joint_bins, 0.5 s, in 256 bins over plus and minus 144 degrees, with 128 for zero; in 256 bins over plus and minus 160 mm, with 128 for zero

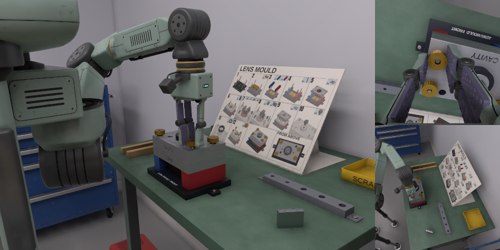R joints -68 113 51 132 46 99 94, 481 -46 986, -1 0 -100, -18 98 0, 26. Torso joints 568. Base. Camera 76 -605 1188, 56 79 -24, 81 -58 -4

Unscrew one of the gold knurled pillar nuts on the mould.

127 129 128 128 128 127 71 44 129 128 128 128
